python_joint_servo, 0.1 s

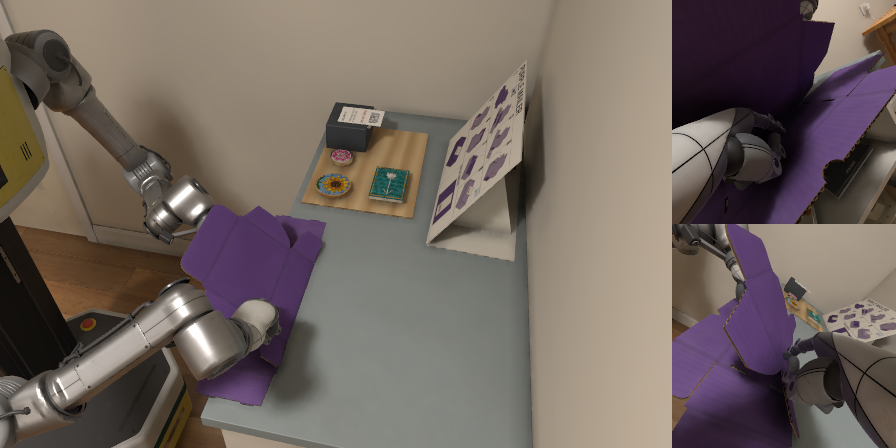R joints 39 32 -21 95 79 -81 -40, 653 -135 838, 3 17 -98, 15 97 17, 0, tips 27 86 102, 30 119 131, 6 44 70, -10 41 64. L joints 14 18 -43 117 -6 -60 33, 576 29 784, 35 -17 -92, -83 39 -39, 0, tips 27 -85 102, 31 -118 131, 6 -44 69, -10 -41 64. Torso joints 663. Base. Camera 930 -694 1689, -17 72 -68, 98 22 -1
right.servo_j([0.682, 0.555, -0.364, 1.664, 1.381, -1.422, -0.699])
right.gripper.move(0.000)
right.move_thumb(0.027, 0.086, 0.102)
right.move_index(0.030, 0.119, 0.131)
right.move_middle(0.006, 0.044, 0.070)
right.move_ring(-0.010, 0.041, 0.064)
left.servo_j([0.244, 0.313, -0.747, 2.048, -0.096, -1.049, 0.570])
left.gripper.move(0.000)
left.move_thumb(0.027, -0.085, 0.102)
left.move_index(0.031, -0.118, 0.131)
left.move_middle(0.006, -0.044, 0.069)
left.move_ring(-0.010, -0.041, 0.064)
torso.move(0.663)
base.move(0.000, 0.000, 0.000)

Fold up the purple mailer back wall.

right.servo_j([0.678, 0.551, -0.390, 1.663, 1.354, -1.423, -0.698])
right.move_thumb(0.027, 0.085, 0.103)
right.move_index(0.031, 0.113, 0.133)
right.move_middle(0.006, 0.044, 0.069)
right.move_ring(-0.010, 0.041, 0.063)
left.servo_j([0.251, 0.317, -0.753, 2.038, -0.078, -1.072, 0.564])
left.move_thumb(0.026, -0.083, 0.104)
left.move_index(0.029, -0.094, 0.136)
torso.move(0.662)
